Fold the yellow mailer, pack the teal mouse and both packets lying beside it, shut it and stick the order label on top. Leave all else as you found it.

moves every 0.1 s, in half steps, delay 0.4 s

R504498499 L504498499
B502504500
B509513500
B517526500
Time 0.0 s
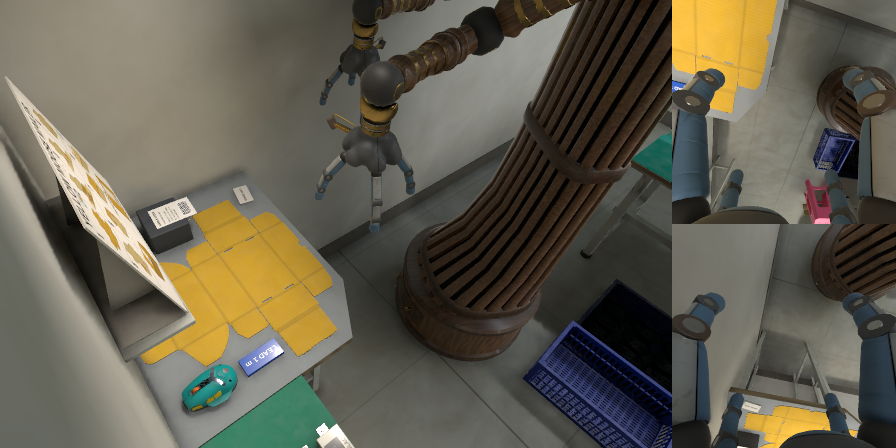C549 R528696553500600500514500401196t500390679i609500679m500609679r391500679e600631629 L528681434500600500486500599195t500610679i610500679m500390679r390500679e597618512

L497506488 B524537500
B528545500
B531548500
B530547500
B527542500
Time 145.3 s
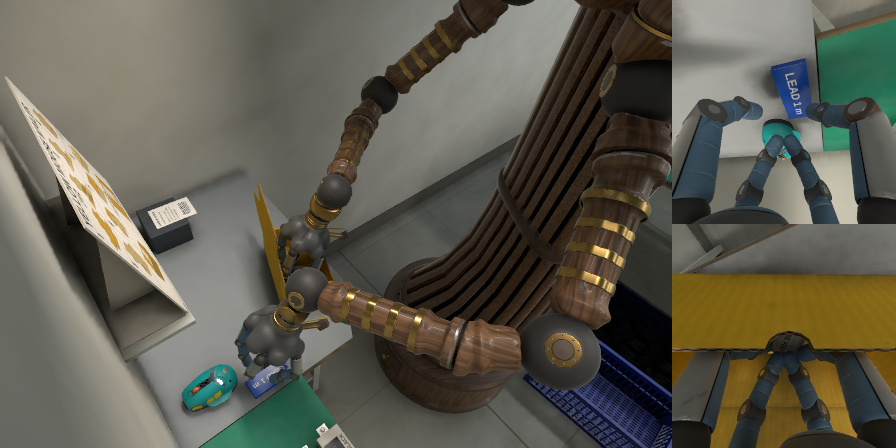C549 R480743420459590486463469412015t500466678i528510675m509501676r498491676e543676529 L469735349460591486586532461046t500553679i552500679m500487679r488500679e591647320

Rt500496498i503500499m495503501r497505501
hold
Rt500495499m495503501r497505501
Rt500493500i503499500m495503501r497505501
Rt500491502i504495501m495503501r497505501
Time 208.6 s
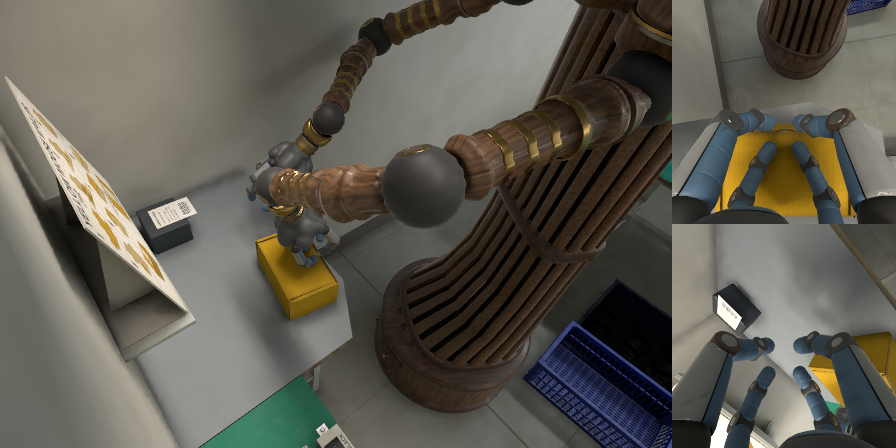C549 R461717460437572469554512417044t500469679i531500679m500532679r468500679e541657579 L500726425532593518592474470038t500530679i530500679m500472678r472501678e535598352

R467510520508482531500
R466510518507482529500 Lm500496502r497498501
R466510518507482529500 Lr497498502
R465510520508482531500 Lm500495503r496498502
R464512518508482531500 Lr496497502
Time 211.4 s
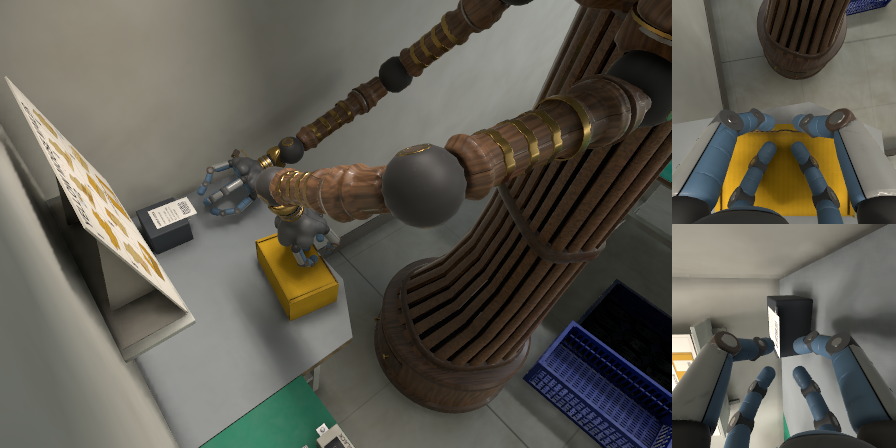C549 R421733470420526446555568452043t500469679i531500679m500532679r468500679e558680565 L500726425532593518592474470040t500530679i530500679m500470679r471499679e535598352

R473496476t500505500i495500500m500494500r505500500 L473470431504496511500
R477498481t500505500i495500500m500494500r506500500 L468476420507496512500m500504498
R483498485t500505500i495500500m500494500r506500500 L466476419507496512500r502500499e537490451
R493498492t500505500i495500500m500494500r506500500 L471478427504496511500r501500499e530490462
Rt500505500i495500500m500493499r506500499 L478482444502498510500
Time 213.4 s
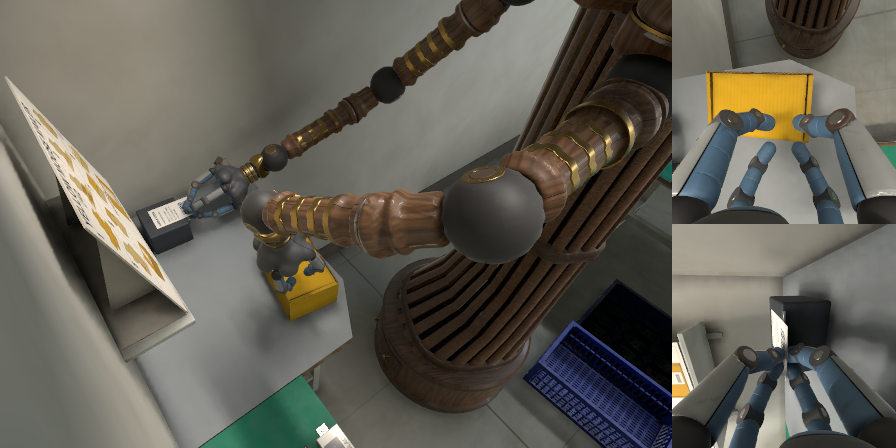C549 R410734462420526446555568452002t500489679i512500679m500510680r488500679e552680550 L488712398517595526596490473040t500530679i530500679m500470679r470500679e550588332

R547438522t500506496i487499493m497483490r511498494 L519496473502496510500
R563444523t500507496i487500493r513499494 L511498485
R571446517i488501493 L502500495
R578458495500500500500t500508496r512499493e498476539 Le490502508
R584470469i487501493e509488529
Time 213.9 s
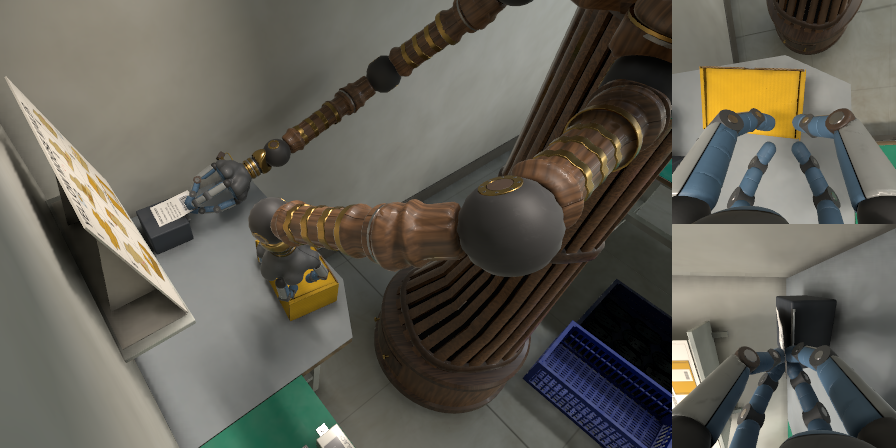C549 R413728464420526447554568451001t500491678i512500679m502511681r489501678e549674562 L490712393512596527597495475040t500530679i530500679m500470679r470500679e555587326

R590478450500502500500
R591484441
R591486432498502501500
R592486434498502501500
R590488434500502500500
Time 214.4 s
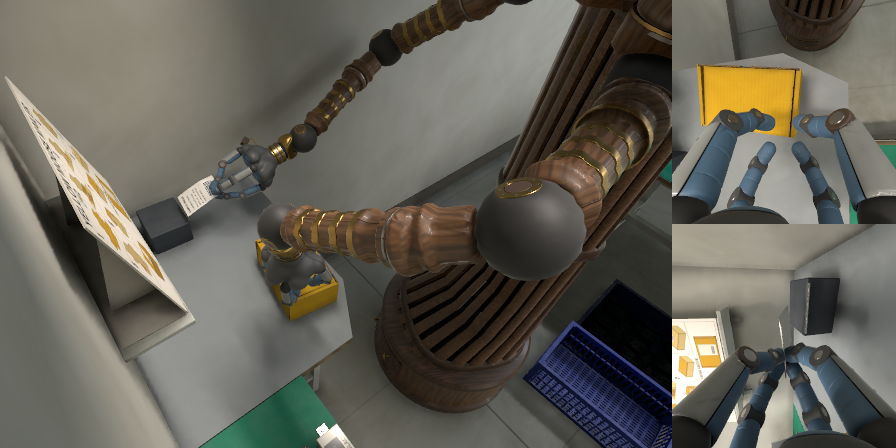C549 R433716464419526447554568451001t500490678i512500679m502511680r489501679e551665580 L491712391509596527597497476040t500530679i530500679m500470679r470500679e557586324

R588488435500504500500m500485491
R588488435
R589488437500502500500
R589488437500504500500t500506497i489501494m500487493r510499495
R591488436t500507496i488502493m500486492r512499494
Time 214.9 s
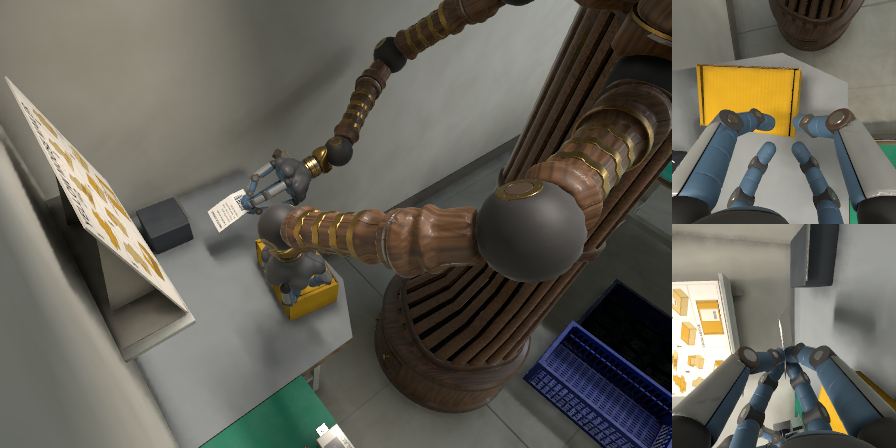C549 R459712445418526450553568450001t500491678i512500679m501511680r489501678e555672575 L491712391509596527597497476040t500530679i530500679m500470679r470500679e557586324

R585488438t500506496i489502493m500487492r510499494
R582494442498502501500t500505497i491502495m500489494r509499495
R569516458498504501500
R556538474i490500494m500488493
R535548491i491500495m500489494
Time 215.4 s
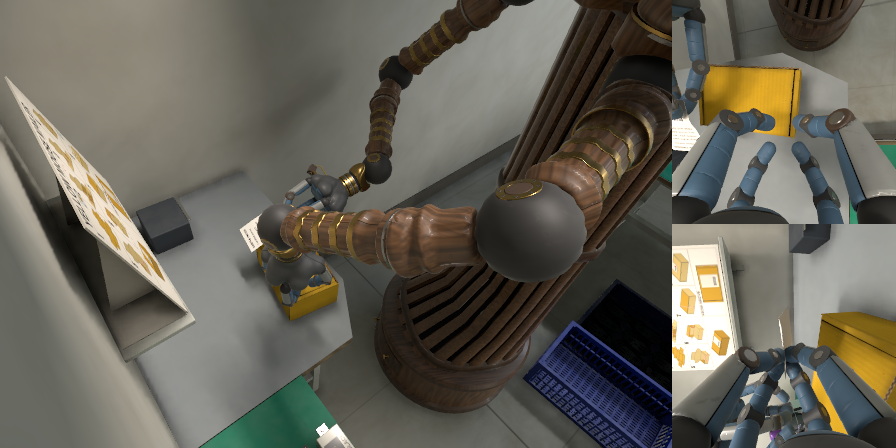C549 R484709428416527452552568448001t500490679i512500679m502511680r489501679e561682562 L491712391510596527597497476040t500530679i530500679m500470679r470500679e557586324

R520550503
R510544509
R512536508
R509518507e510504498
R506504504502500499500
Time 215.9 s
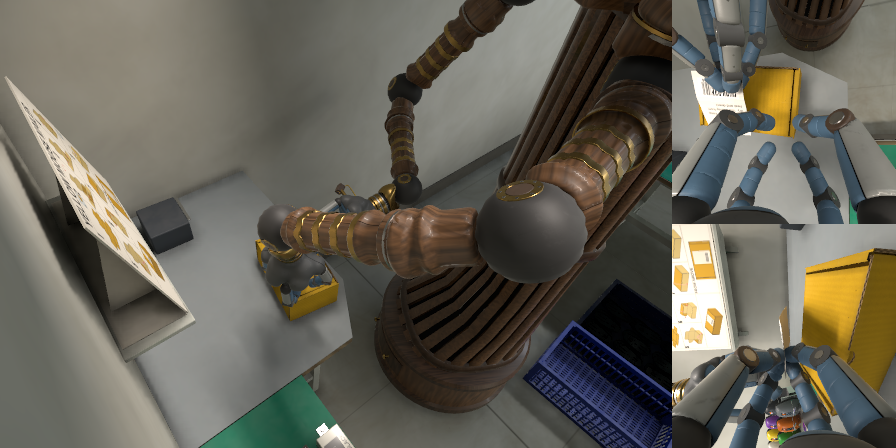C549 R498716419416526453550568447001t500490678i512500679m502511680r489501679e567688555 L491712391509596527597497476040t500530679i530500679m500470679r470500679e557586324

hold
hold
hold
hold
R501500504
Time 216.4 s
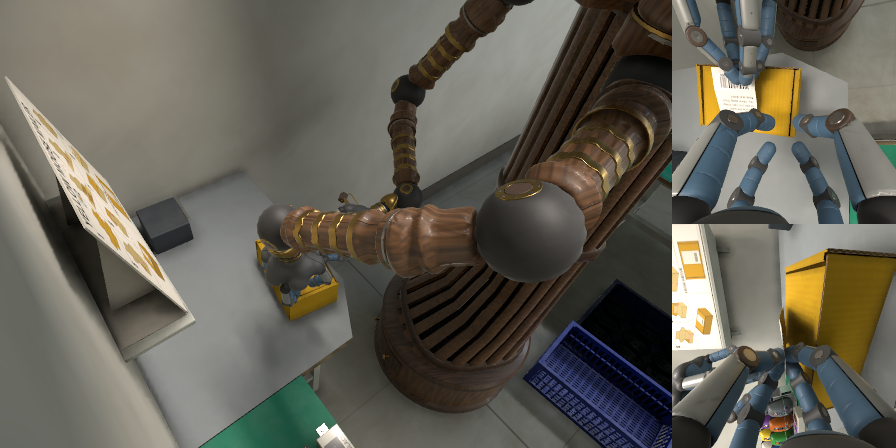C549 R500723420416526453550568447001t500490678i512500679m502511680r489501679e569688556 L491712391509596527597497476040t500530679i530500679m500470679r470500679e557586324

hold
R501498504i490500494
hold
Rm501489494
hold
L496500517499502496500
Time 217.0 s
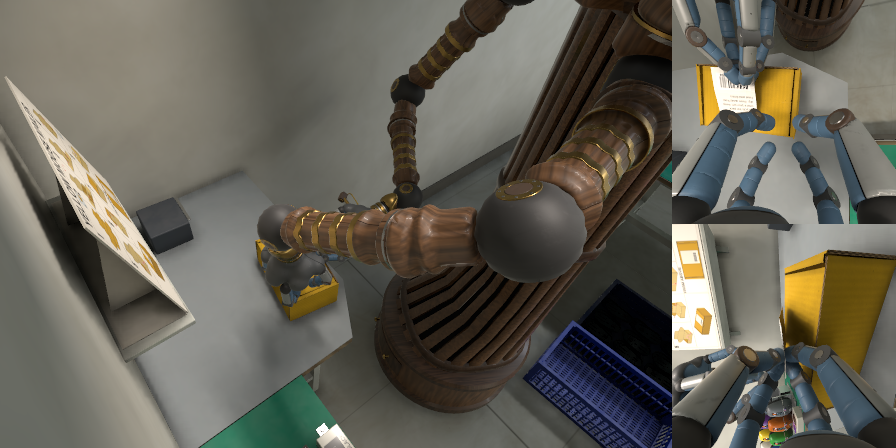C549 R500724420416527453551568447001t500490678i512500679m502511680r489501679e569688556 L491712391509596527597497476040t500530679i530500679m500470679r470500679e557586324

L487504544495504487500
L477508567492506480500e425528577
L471510580490506476500e416534598
L475516579491506478500e425540598
Rm501490494 L482526569493504483500e442542587
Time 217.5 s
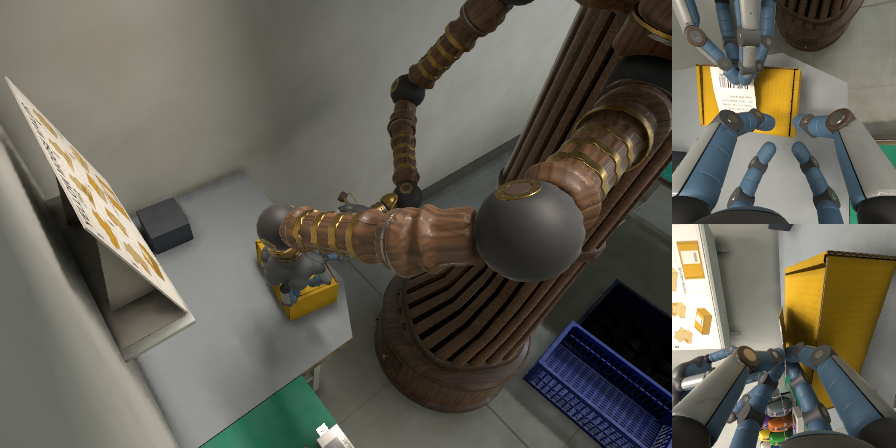C549 R500723420416527453551568447001t500490678i513500679m502511680r489501679e569688556 L491712392511596527597496476040t500530679i530500679m500470679r470500679e556587326

L492534555496502489500e459546570
Ri490501494 L499536541e474540549
Rm498488493 L501534525e488532529
L503528512e492526518
L503522501
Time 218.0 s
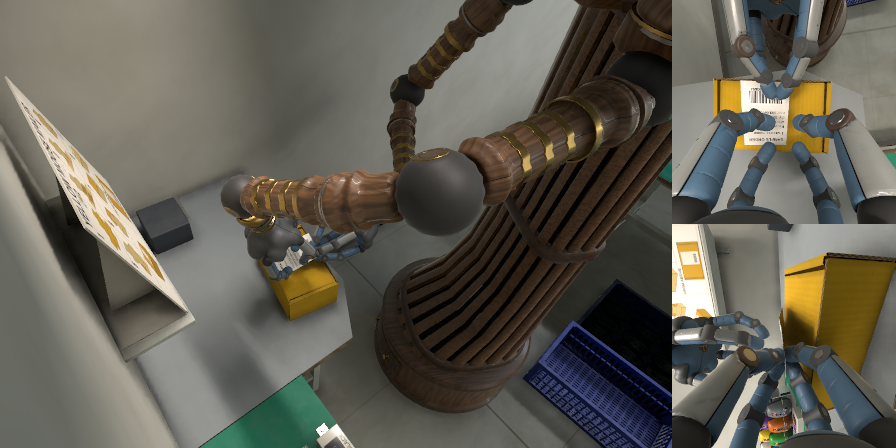C549 R499724421416527453551568447001t500490678i513500679m502511680r489501679e569688556 L485717410531593520593475472040t500530679i530500679m500470679r470500679e538596348

L502518499
Ri490500495 L503516501
Rt500506496i488500494m499487493r510500494 Lm498498502
Rt500507496i487500493m499486492r511500494 Lr497497502
Rt500508495i486500492m499484491r513500493 Lt500501500m497496503r496496503
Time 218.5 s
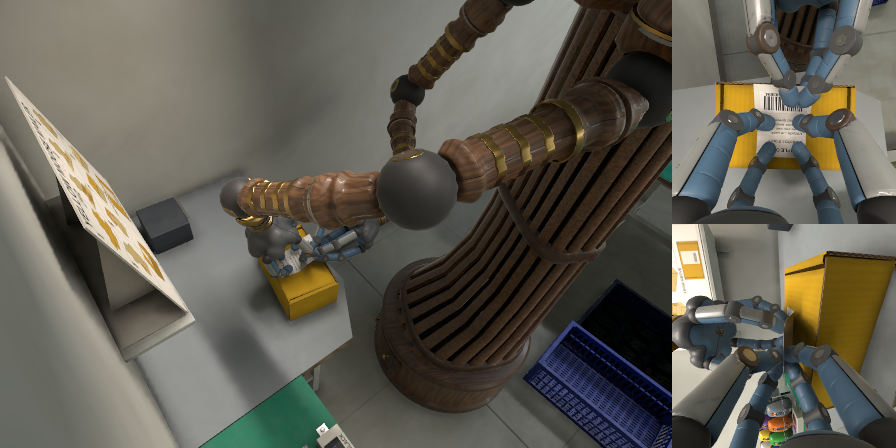C549 R500723421416527453551568447002t500490679i513500679m502511680r489500679e569689556 L484726416533593519592473472039t500529679i529500679m501471678r472501678e534603355

Lm496495503r495496503
R500496500t500504498i493500497m499492496r506500497 Lm496494503r494495503
R501492502t500499500i500501500m500501500r499500500 Lm495493503
R501490502i501500500 Lm495493504r493494504
R501492502t500498500i502500500m500502500r498500500 Lm495492504
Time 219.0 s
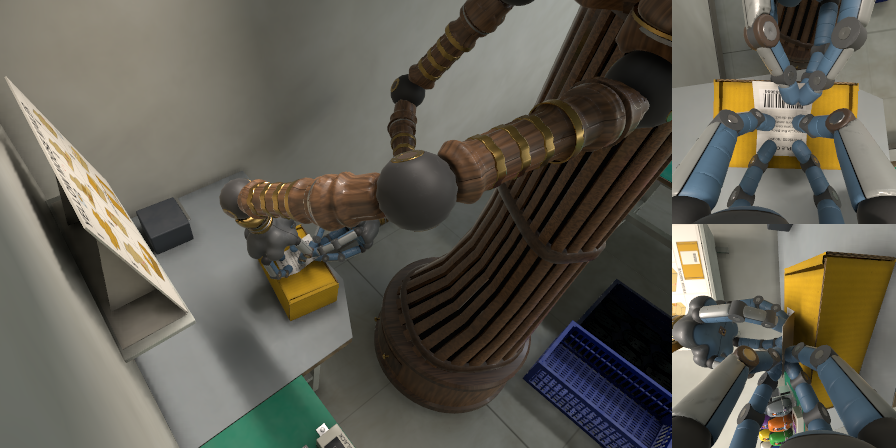C549 R500724421416527453551568447002t500490678i512500679m502511680r489500679e569689556 L484726416532593518592474472036t500529679i529500679m502474677r473503677e534603355

R502494499t500498499i502499499r498500499 Lm494491504r492493504
Rt500498499i502499499m499502499r497500499 Lt500502501r491493504
Rt500493500i505499499m498507498r495500500 Lm494490504r491492504
Rt500495501i503499500m497508498 Lm493489505
R505498502m495507498 Lr490492504
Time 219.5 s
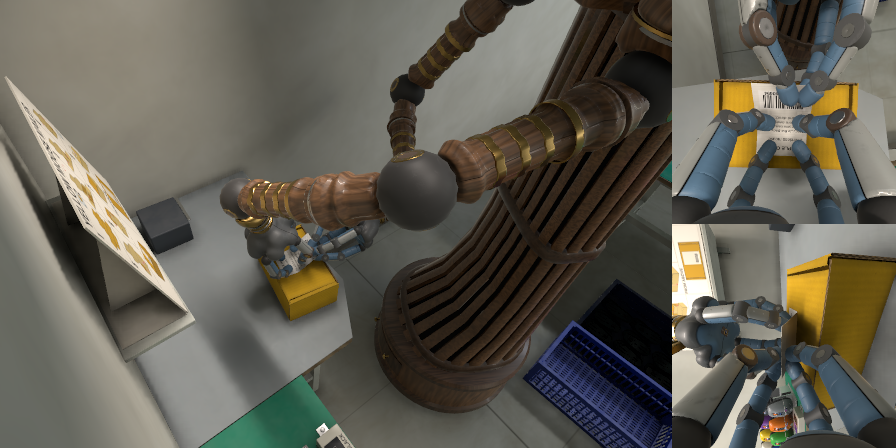C549 R500722421416527453551568447007t500487679i515501680m503514681r487500679e568688556 L484726416532593518592474472036t500529678i529500679m502474678r473502678e534603355

R512498504m494505499 Lm493488505r490491504
R516498507m497501500 Lt500499500r489491504
R514498509m500498501 Lm493487504
R515500511m501497501 Lm493487504r489491504
R515500511 Lm493487504
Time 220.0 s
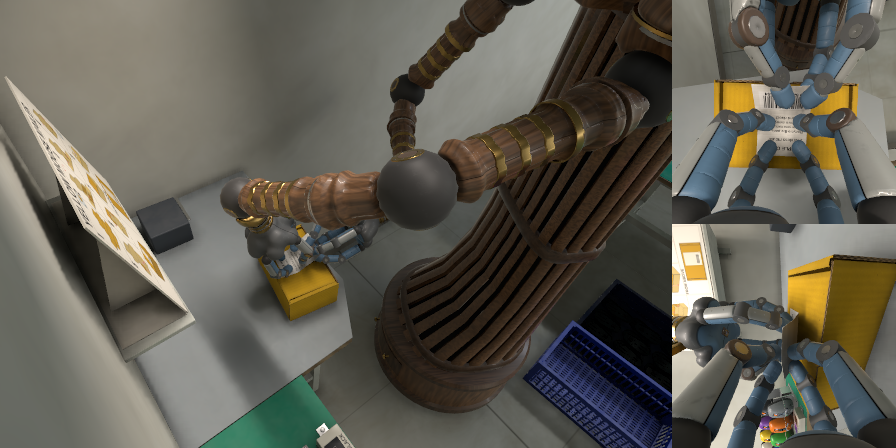C549 R500722421416526453551568447019t500481679i519500679m502520678r482500679e568688556 L484726416532593518592474472038t500531679i529500679m501473678r472502678e534603355

R520498512 Lm493487505r489491504
R522494513 Lm493487505
R525492514 Lm493486506r488491505
R527492515
R522494513
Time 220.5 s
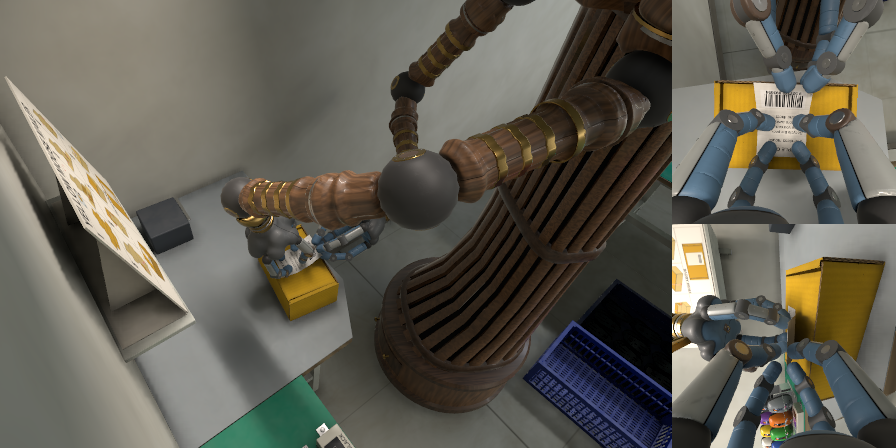C549 R505722423416526453551568447019t500481679i519500679m499519679r482500679e569687559 L484726416532593518592474472038t500530679i529500679m500472678r471501678e534603355

Lm494485505
R503500501 Lm494485505r488490504
hold
Lm494484505
Lr488490505
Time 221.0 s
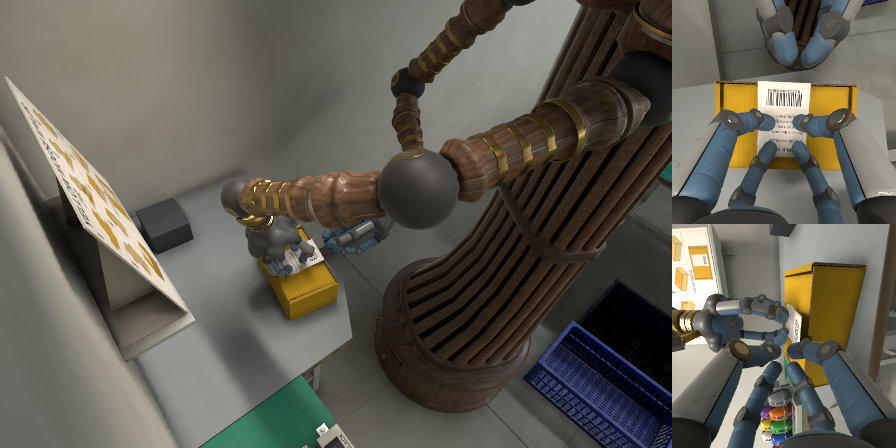C549 R511720427416526453551568447019t500481679i519500679m500519679r482500679e569686563 L484726416532593518592474472038t500530679i529500679m500472678r471500679e534603355

hold
R499500498 Lm494484506r487490505
Lm494484506
Lm494483506
hold
hold
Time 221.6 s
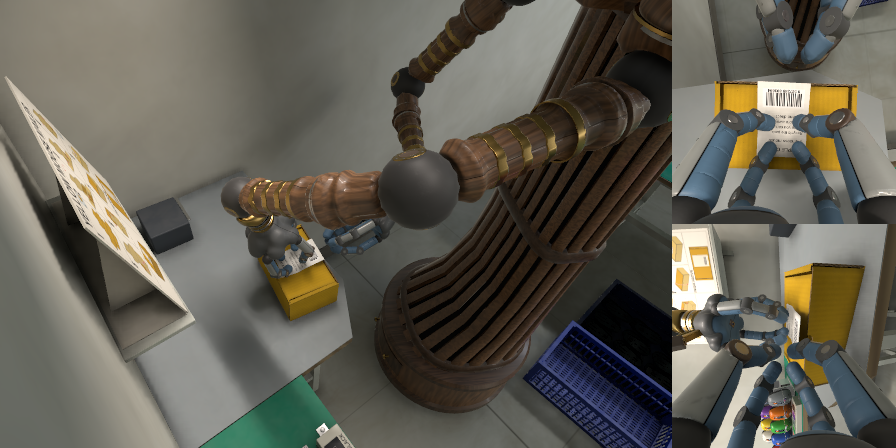C549 R511720427416526453551568447018t500481679i519500679m500519679r482500679e569686563 L484726416532593518592474472039t500530679i529500679m500471678r471500679e534603355

R500480504t500495500i504500500m500505500r495500500
R494462511t500489500i510500500m500510500r489500500e499492513 Lm495482506r486490505
R474464532499502498500t500484500i515500500m500515500r484500500
R456476552501504497500t500483500i518500500m500517500r482500500
R444482565503506497500i513500500
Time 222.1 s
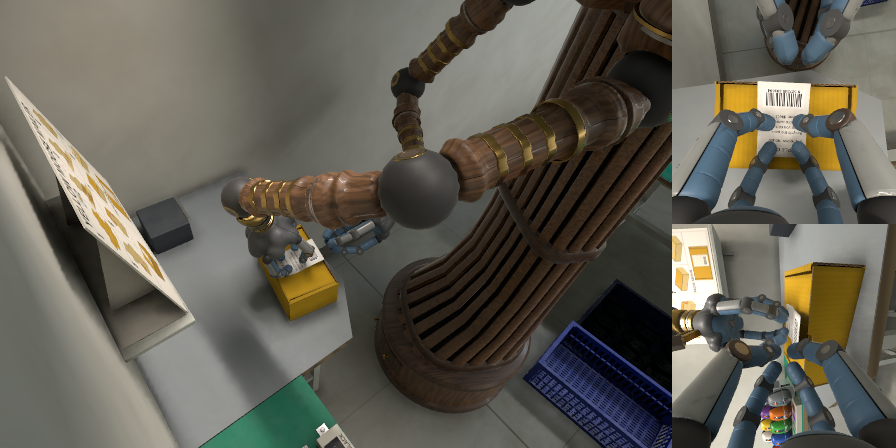C549 R511720427416527453551568447019t500481679i519500679m500519679r482500679e568686563 L484726416532593518592474472039t500530679i529500679m500471679r471500679e534603355

R437484570502506495500 L502514499
R434486567502506495500e486466551 L504500500499500503500
R431490564503506497500 L504486500497500508500m495481506
R428492558501506497500 L501486497491500516500r487494503
R425492555501506497500 L500492496487502522500m499490502r493496501
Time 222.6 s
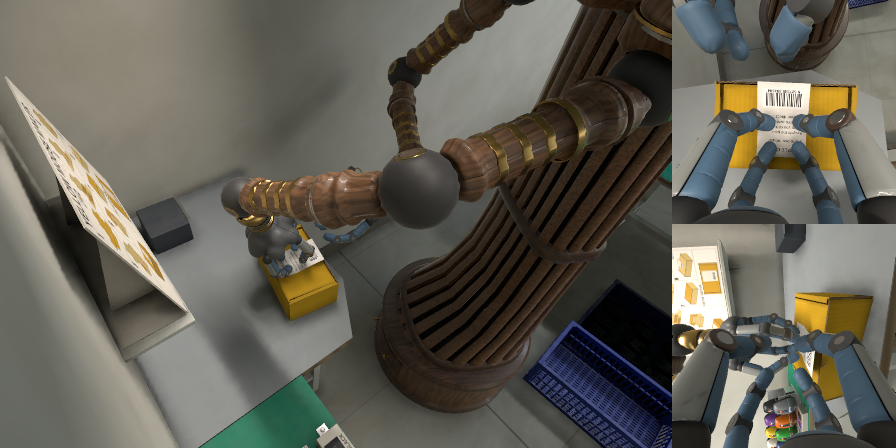C549 R502713437415529456550568446055t500462679i537500679m500536679r463500679e566681571 L484725416532593518592474472039t500530679i529500679m500471679r471500679e534603355

R424494552501506497500 L501496497485502527500m500497500r499501499
R425498549501506497500 L502498499484500530500m503508497r509507497e500466496
R437498542502506499500 L501498502485500527500m504514496r512509497e503488492
R453498529502504499500 L500502500487500522500m504514496r510507497e502504495
R475498514 L502514499493500514500m502509497
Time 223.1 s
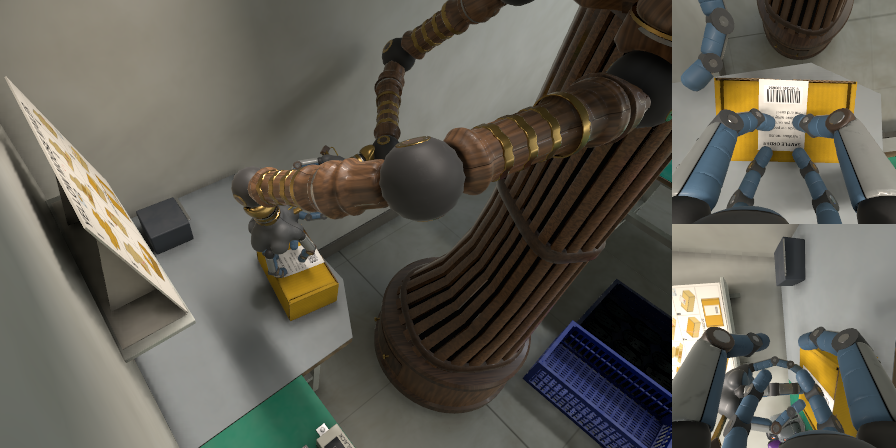C549 R480710456414533461550567445060t500460679i540500679m500539679r460500679e560670584 L483724416519598510595484473056t500530679i530500679m495454684r458490683e534592353

R493500505 L504524500
L503524501e499532503
L502514499e504536494
L504500499e508524488
L506488500e505514491
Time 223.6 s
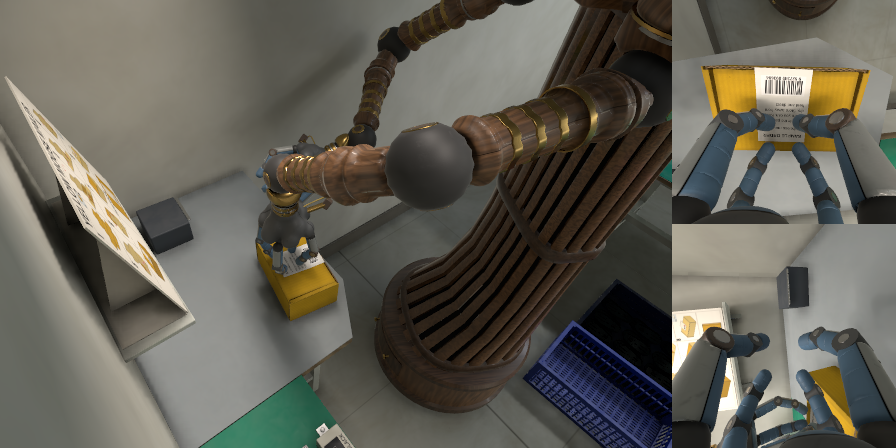C549 R467710464413534465549566444060t500460679i540500679m500539679r460500679e558666587 L482725415500600500597500474042t500530679i530500679m500468680r469499679e535590352

L515478505e505498491
L525476514
L528490517
L527510515
L516522509
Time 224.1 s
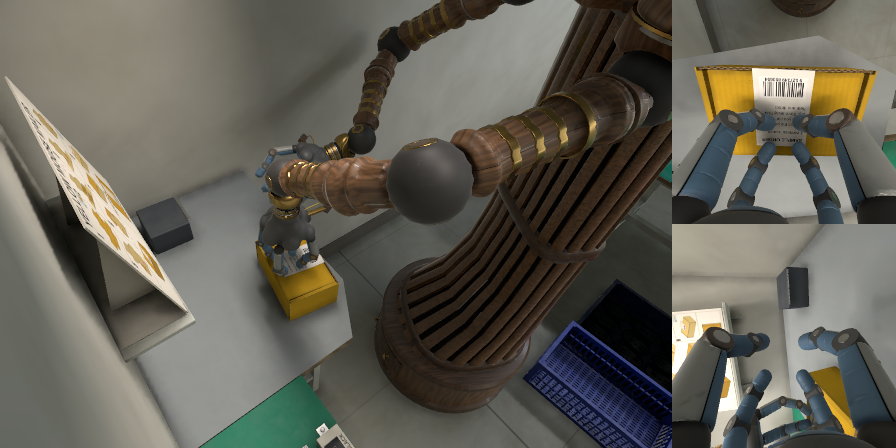C549 R466711464413534465549566444060t500460679i540500679m500539679r460500679e558666587 L483726416500600500597500474040t500530679i530500679m500470679r470500679e537594349

L505526502
L502516499
L504502499
L504486499
L507472502m499499501e502482495
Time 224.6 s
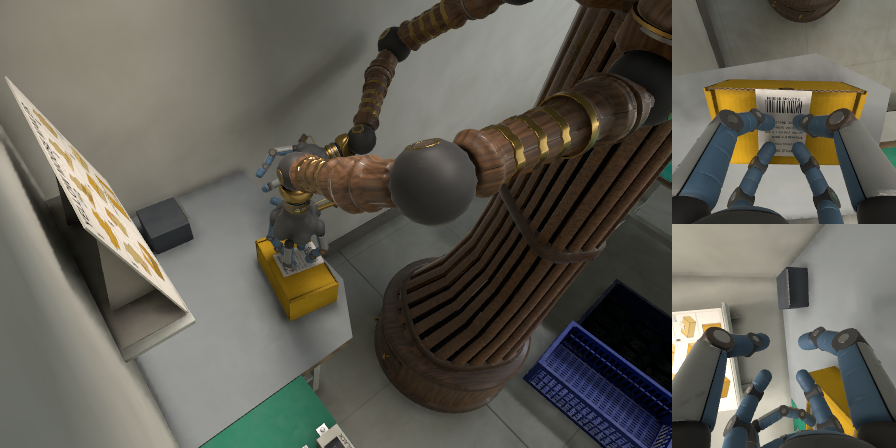C549 R467710464413534465549567444060t500460679i540500679m500539679r460500679e558666587 L488726419500600500597500474040t500530679i530500679m500470679r470500679e537594350

L524474512e497480503
L539490521
L531510518m500501500
L513524506
L504524499
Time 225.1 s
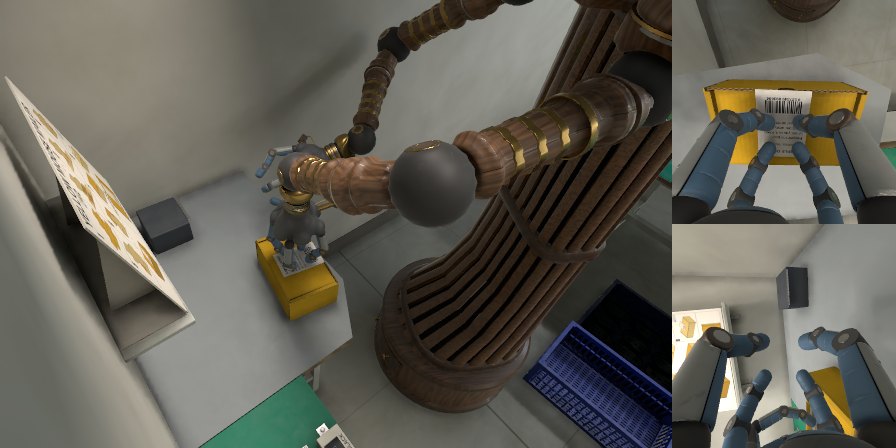C549 R466711464413534465549566444060t500460679i540500679m500539679r460500679e558666587 L489724419500600500597500474040t500530679i530500679m500470679r470500679e537592349

L502516499
L502500499
L502488499
L503468492501500504500t500501500e506478489
L506448483504500505500e517462472
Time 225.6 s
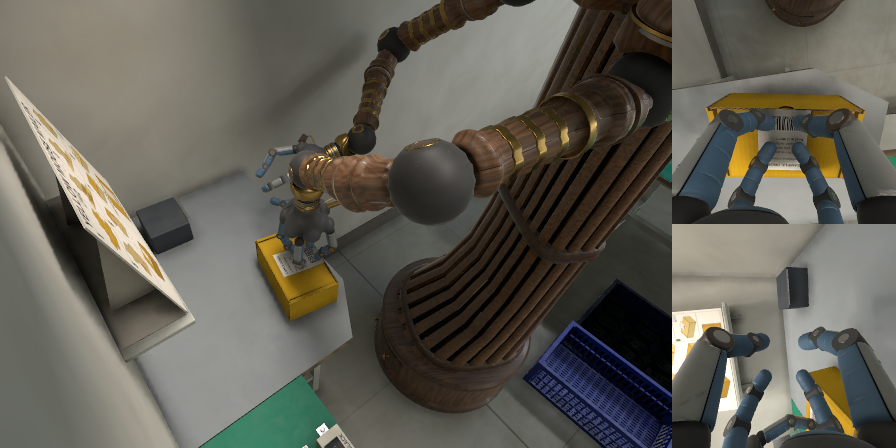C549 R466710464413534465549567444060t500460679i540500679m500539679r460500679e557666587 L494727422500600500597499474039t500529679i529500679m500470679r470500679e536595350

L513434463510500505500e538454444
L521428440516500507500e564450417
L529436420516500509500e584458402
L535450409516500509500e598470399
L535462404518500508500e604478405
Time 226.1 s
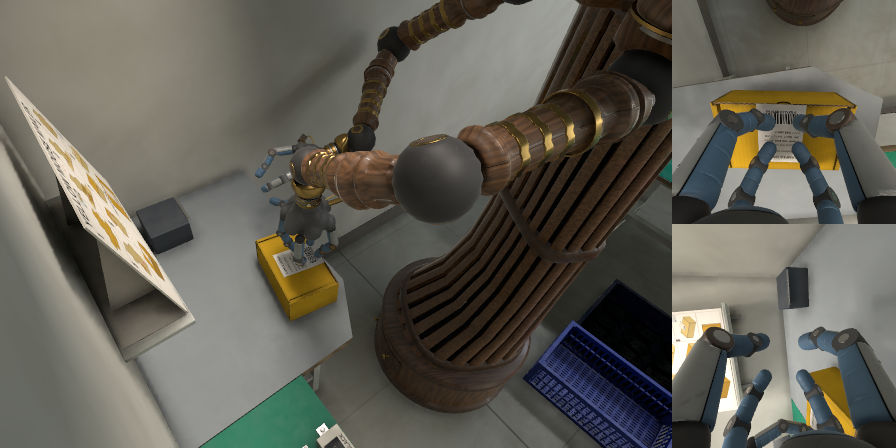C549 R466710464413534465549566444060t500460679i540500679m500539679r460500679e558665586 L494720420498600502596502474040t500530679i529500679m500470679r470500679e541587343

L535468402519500510500e612486413
L536470402516500509500e618492419
L537470404516500509500e620496429
L532474418514500507500e605500446
L523480439510500505500e577506465
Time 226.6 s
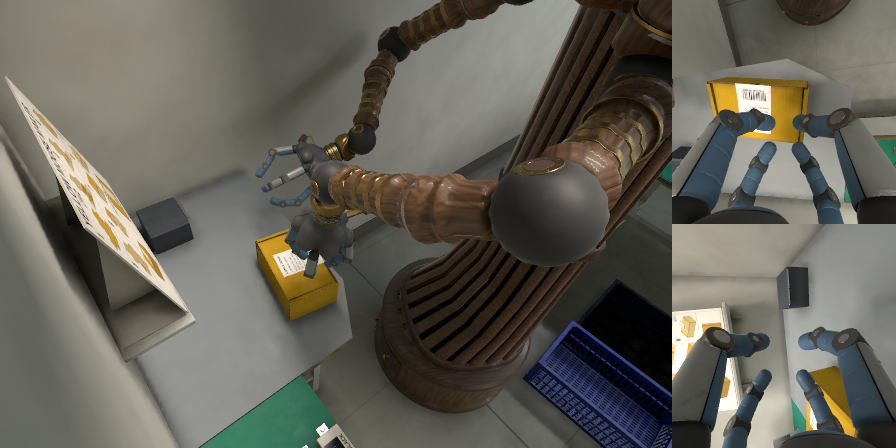C549 R467710464413534465549567444060t500460679i540500679m500539679r460500679e558666587 L501706400491598516596513475040t500530679i529500679m500470679r470500679e562578321

L512488470505500502500
L503496492
hold
hold
hold
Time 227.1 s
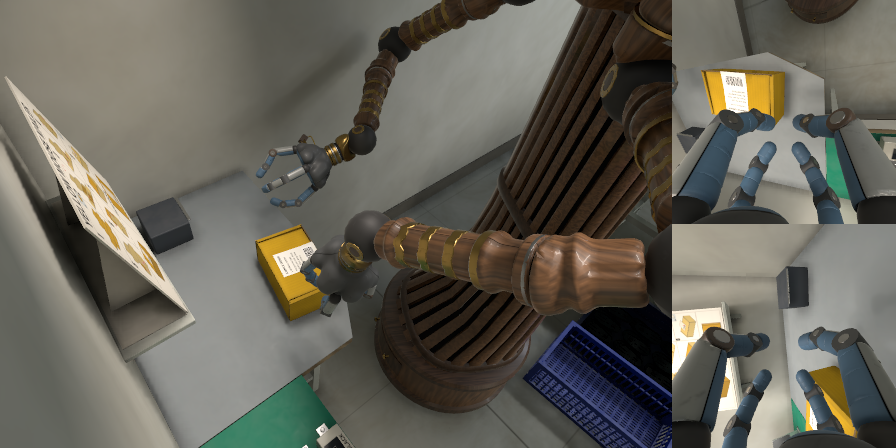C549 R467710464413534465549567444060t500460679i540500679m500539679r460500679e558666587 L509699377483594529594524477040t500530679i529500679m500470679r470500679e592576304

hold
R505498502 L504498500
R505498502
hold
hold
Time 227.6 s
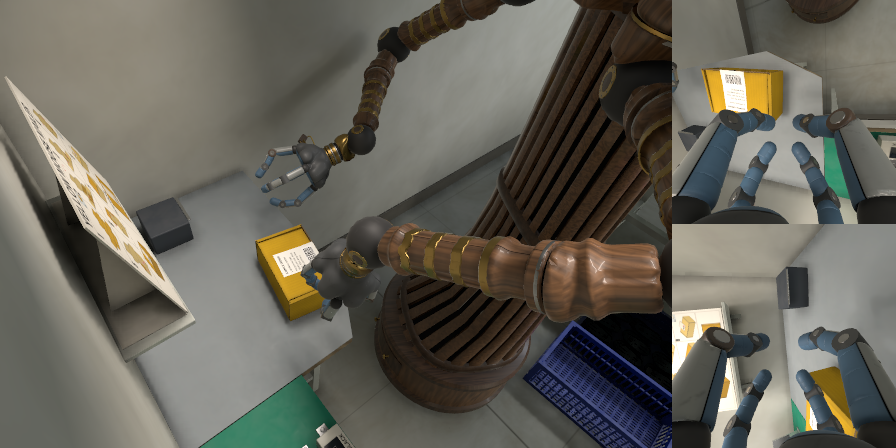C549 R466710464413534465549567444060t500460679i540500679m500539679r460500679e557666587 L510698375483594529594524477040t500530679i529500679m500470679r470500679e593576304

L497508531498500494500
L491520559495500487500
L485528583493502483500e394514548
L482530595492502480500e384520561
L483532599491502478500e383532570
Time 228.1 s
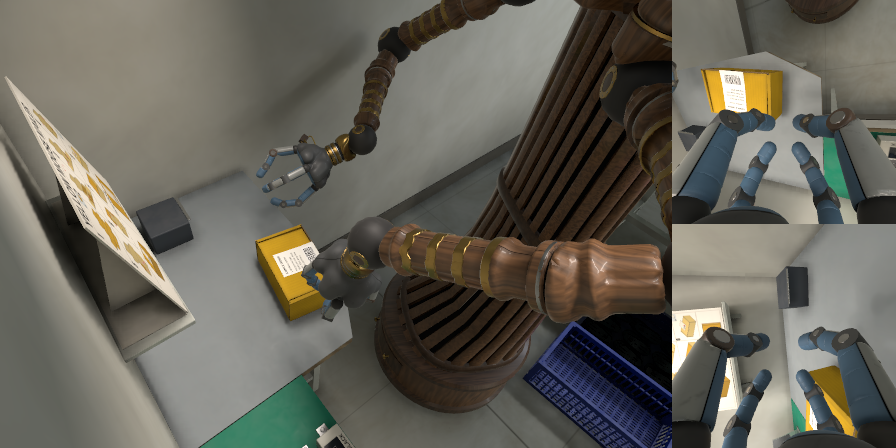C549 R467710464413534465549567444060t500460679i540500679m500539679r460500679e558666587 L510698375483594529594524477040t500530679i529500679m500470679r470500679e594576303

L485532598491502478500e390534576
L484530596492502480500e399534581
L485532592495502481500e405542587
L485534583495504481500
L486536572493504483500
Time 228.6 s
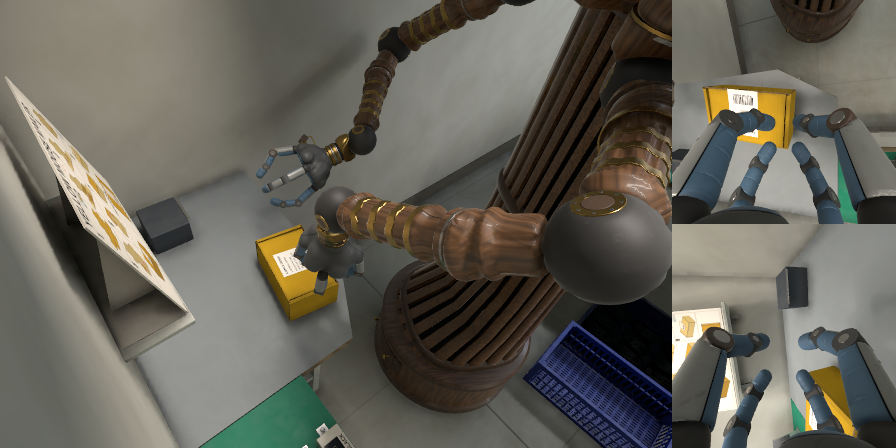C549 R467710464413534465549567444060t500460679i540500679m500539679r460500679e558666587 L506707396500597524597507475040t500530679i529500679m500470679r470500679e568581316

L489542558493502483500
L487542544497502486500
L491536527499502492500e470540549
L498528512499502496500
L501524504
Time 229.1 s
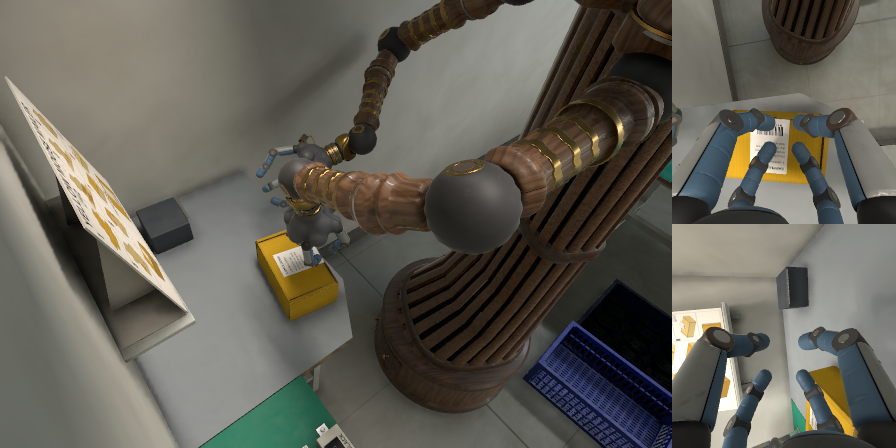C549 R467710464413534465549567444060t500460679i540500679m500539679r460500679e558666587 L502716420519597518595486473040t500530679i529500679m500470679r470500679e544592338

L504522500
L502512499
Lm499498501r499499501
L504504500m499497501
L504496500m498496502r498498502
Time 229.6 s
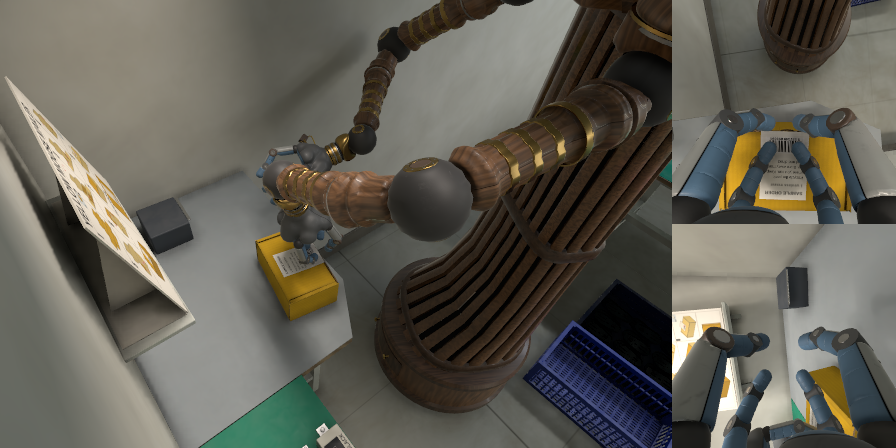C549 R467710464413534465549567444060t500460679i540500679m500539679r460500679e558666587 L500726426528595515593477472040t500530679i529500679m500471679r470500679e538602349

L504480499r497498502
L506462493501498502500m499497502
L512444470504498511500m500499500r499500500e525452456
L517436446505496519500m501501499r500501499
L524440424506496521500
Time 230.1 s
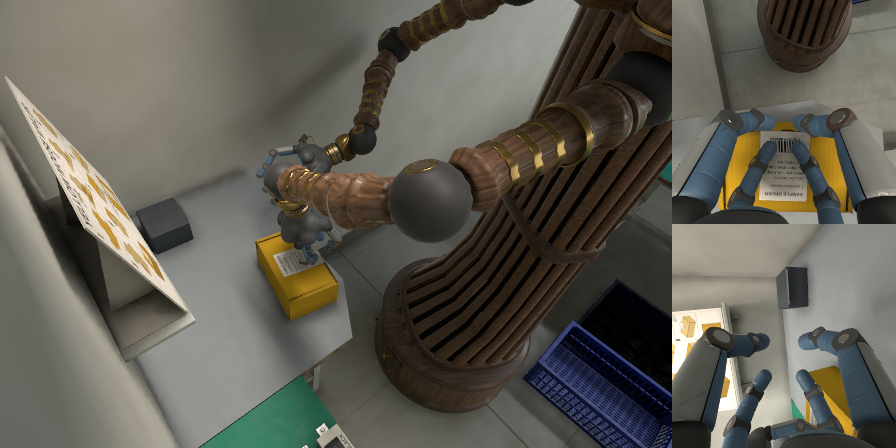C549 R467710464413534465549566444060t500460679i540500679m500539679r460500679e558666587 L500725426527595515593478472040t500530679i529500679m500470679r470500679e538601348

L528450412508496520500r501500500e581450410
L527460405510498520500e590458413
L527466405509498518500
L530470407508498516500
L529468409507498517500e604480431
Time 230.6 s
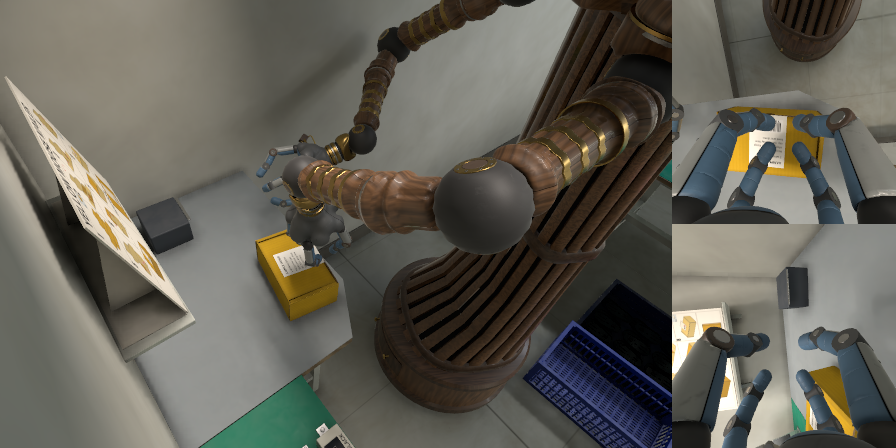C549 R467710464413534465549567444060t500460679i540500679m500539679r460500679e558666587 L504712414513597519596493474040t500530679i529500679m500470679r470500679e548588334

L525472421506498515500e591482447
L520480441504498511500e568490465
L512490470502498506500e538502481
L503496492501500502500e507502497
hold
